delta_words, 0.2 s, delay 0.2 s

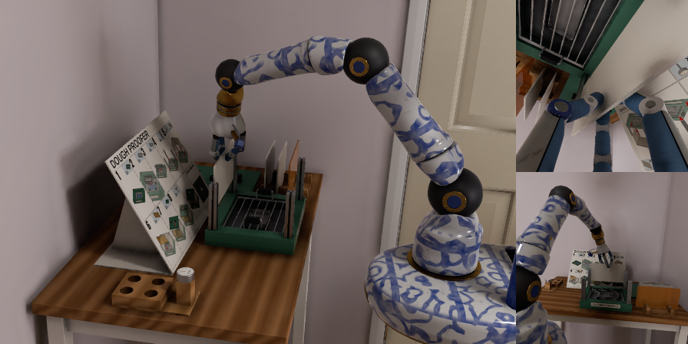R -63 571 1564, -6 93 37, -98 -11 14, 8, tips 0 -5 146, 13 8 147, -13 9 148. Base. Camera 767, 1 36 93, 100 -4 0

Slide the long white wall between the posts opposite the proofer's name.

R right 1 down 8 near 1 tipaway 0 close 8t500515491i492485492m507485493 B500500500
